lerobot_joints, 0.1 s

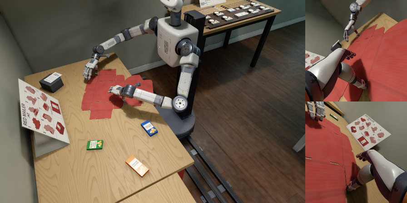R joints 41 53 -47 88 89 -36 -32, 635 -254 33, 27 23 -94, 70 62 35, 96, tips 13 -13 123, 21 106 124, 4 106 125, -13 107 122, -28 104 102. L joints 41 38 -50 99 83 -50 -35, 536 53 30, 10 -30 -95, -31 90 -32, 96, tips 18 13 123, 21 -106 124, 4 -106 125, -13 -107 122, -28 -104 102. Torso joints 644. Base. Camera 803 1123 1041, -32 -63 -71, -88 47 -1
{"right_j1.pos": 40.9, "right_j2.pos": 53.1, "right_j3.pos": -46.7, "right_j4.pos": 87.7, "right_j5.pos": 89.0, "right_j6.pos": -36.1, "right_j7.pos": -31.5, "right_grip.pos": 100, "right_thumb_x.pos": 13.2, "right_thumb_y.pos": -12.7, "right_thumb_z.pos": 122.7, "right_index_x.pos": 21.1, "right_index_y.pos": 105.7, "right_index_z.pos": 124.2, "right_middle_x.pos": 4.0, "right_middle_y.pos": 106.3, "right_middle_z.pos": 125.3, "right_ring_x.pos": -12.5, "right_ring_y.pos": 106.7, "right_ring_z.pos": 121.6, "right_little_x.pos": -28.1, "right_little_y.pos": 104.4, "right_little_z.pos": 102.2, "left_j1.pos": 40.7, "left_j2.pos": 37.9, "left_j3.pos": -49.9, "left_j4.pos": 99.2, "left_j5.pos": 82.5, "left_j6.pos": -50.2, "left_j7.pos": -34.7, "left_grip.pos": 100, "left_thumb_x.pos": 18.3, "left_thumb_y.pos": 13.4, "left_thumb_z.pos": 122.8, "left_index_x.pos": 21.1, "left_index_y.pos": -105.7, "left_index_z.pos": 124.2, "left_middle_x.pos": 4.0, "left_middle_y.pos": -106.2, "left_middle_z.pos": 125.3, "left_ring_x.pos": -12.6, "left_ring_y.pos": -106.9, "left_ring_z.pos": 121.5, "left_little_x.pos": -28.2, "left_little_y.pos": -104.4, "left_little_z.pos": 102.2, "t1.pos": 643.8, "forward.pos": 0.0, "left.pos": 0.0, "turn_left.pos": 0.0}

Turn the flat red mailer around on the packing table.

{"right_j1.pos": 35.3, "right_j2.pos": 59.3, "right_j3.pos": -45.0, "right_j4.pos": 96.3, "right_j5.pos": 92.9, "right_j6.pos": -36.0, "right_j7.pos": -34.1, "right_grip.pos": 100, "right_thumb_x.pos": 16.4, "right_thumb_y.pos": -12.9, "right_thumb_z.pos": 123.0, "right_index_x.pos": 21.1, "right_index_y.pos": 105.6, "right_index_z.pos": 124.3, "right_middle_x.pos": 3.9, "right_middle_y.pos": 106.3, "right_middle_z.pos": 125.3, "right_ring_x.pos": -12.6, "right_ring_y.pos": 106.7, "right_ring_z.pos": 121.6, "right_little_x.pos": -28.1, "right_little_y.pos": 104.3, "right_little_z.pos": 102.2, "left_j1.pos": 42.2, "left_j2.pos": 35.3, "left_j3.pos": -48.9, "left_j4.pos": 92.6, "left_j5.pos": 81.2, "left_j6.pos": -48.1, "left_j7.pos": -34.3, "left_grip.pos": 93, "left_thumb_x.pos": 13.3, "left_thumb_y.pos": 8.4, "left_thumb_z.pos": 123.8, "left_index_x.pos": 21.1, "left_index_y.pos": -105.7, "left_index_z.pos": 124.2, "left_middle_x.pos": 4.0, "left_middle_y.pos": -106.2, "left_middle_z.pos": 125.3, "left_ring_x.pos": -12.5, "left_ring_y.pos": -106.9, "left_ring_z.pos": 121.5, "left_little_x.pos": -28.2, "left_little_y.pos": -104.4, "left_little_z.pos": 102.2, "t1.pos": 643.6, "forward.pos": 0.0, "left.pos": -0.2, "turn_left.pos": 0.0}
